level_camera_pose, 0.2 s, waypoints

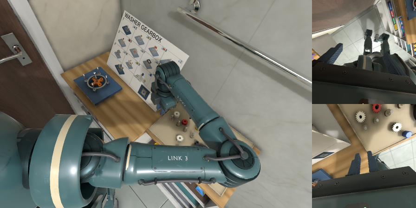R 64 572 374, 0 100 0, 48 0 -88, 20. L -593 226 286, 0 100 0, 100 0 2, 110. Base. Camera 679, 6 82 57, 100 -8 0
R516643343500600500548500412020 L352557321500600500600500502110 B500500500

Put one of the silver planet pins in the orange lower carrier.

R528644336501600500555500417020
